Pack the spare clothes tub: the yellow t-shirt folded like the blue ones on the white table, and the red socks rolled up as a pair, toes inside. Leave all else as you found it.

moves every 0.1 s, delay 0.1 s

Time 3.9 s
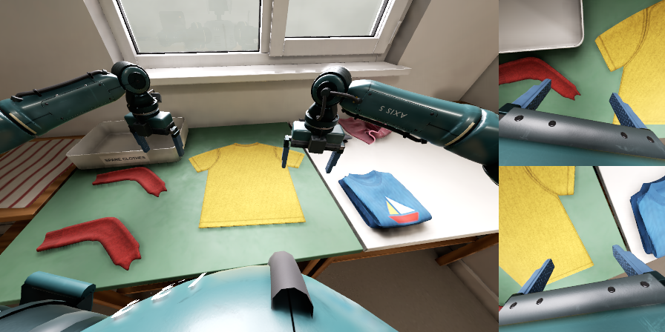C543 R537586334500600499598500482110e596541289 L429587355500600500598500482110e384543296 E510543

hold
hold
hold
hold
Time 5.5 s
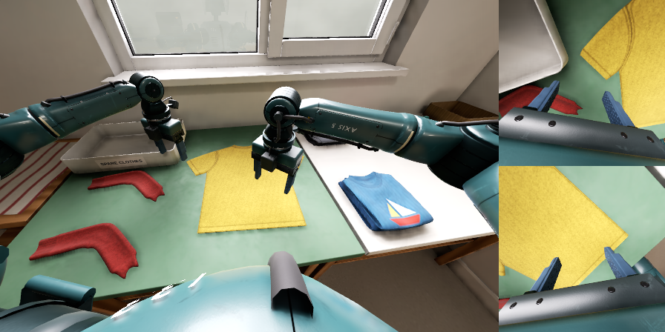C543 R511593325500600499580499440077e582544297 L434594360500600500590500457077e388545300 E510543

R465510487500519501492 L507510507500511500492
R464510487500519501500 L507510507500511500500
R465510487500519500492 L507509506500510500492
R465510487500518500500 L506510507501510500500
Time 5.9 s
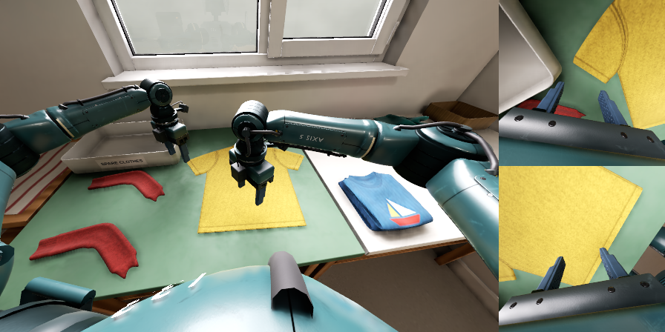C543 R496598320500600499560499420061e570546300 L437598363500600500582500443061e391547303 E510543

R466510488500518501493 L506510507500511500493
R467509488500518501500 L506509506500510500500
R469508489500517500494 L506508506500509500494
R471508489500515500500 L505508506500509500500
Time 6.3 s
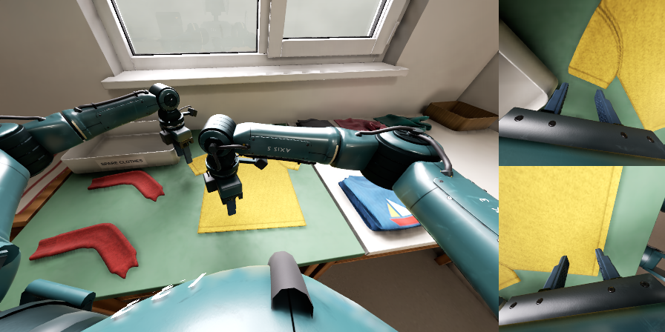C543 R481602314500600499536499407046e557548302 L440602366500600500572500431046e394548305 E510543

R473508490500514500495 L505507505500508499495
R475507491500513500500 L505507505500507500500
R477506492501512501497 L504506504500507500497
R480506493501511501500 L503506504500506500500
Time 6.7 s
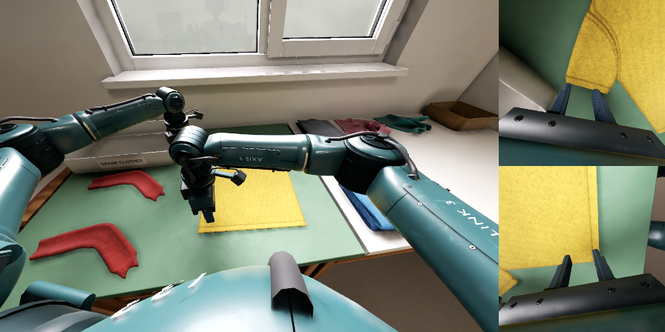C543 R470605310500600500516499401036e545550301 L442605368500600500564500423036e397550307 E510543

R484505494500509500500 L503505503501505500500
R491503496500505500500
L500500500500501500500
R500500500
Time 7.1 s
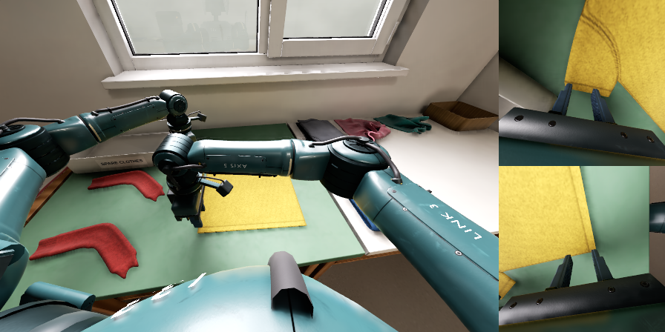C543 R464607308500600500505500400036e539551300 L443607369500600500559500419036e398550308 E510543

hold
L500500500
R500502500 L500503500
R500504500 L500505500
R500506500 L500506500e500498500
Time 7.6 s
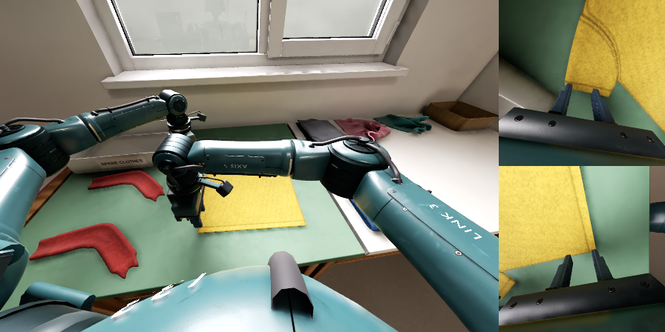C543 R464607308500600500505500400036e539551300 L443607369500600500559500419036e398551308 E510543

R500506500 L501506500
R499505500 L501505500
R499505500 L500506500
R500506500 L499506501
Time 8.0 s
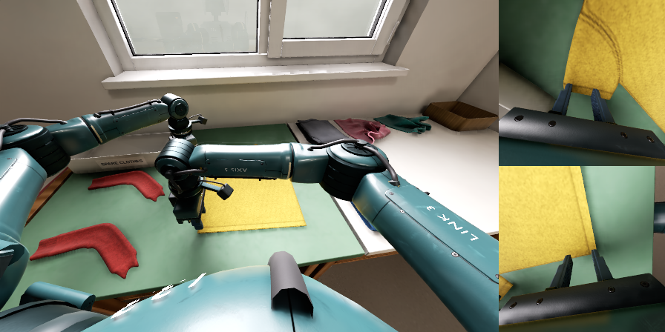C543 R464610308500600500505500400036e539553300 L443610369500600500559500419036e398551308 E510543

R500506500 L500506500
R500506500 L500506500
R500504500 L500505500
hold
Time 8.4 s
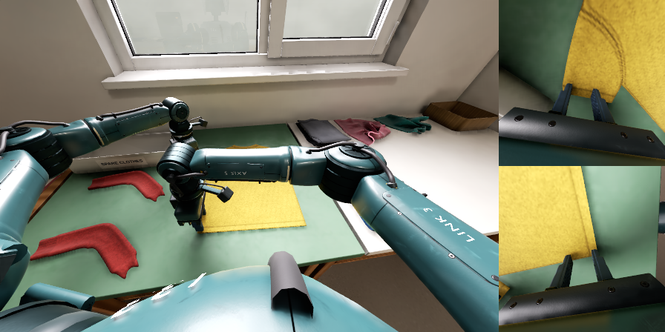C543 R464613308500600500505500400036e539554300 L443613369500600500559500419036e398552308 E510543

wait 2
R500501500 L500501500
R500502500 L500502500
R500503500 L500503500
R500503500
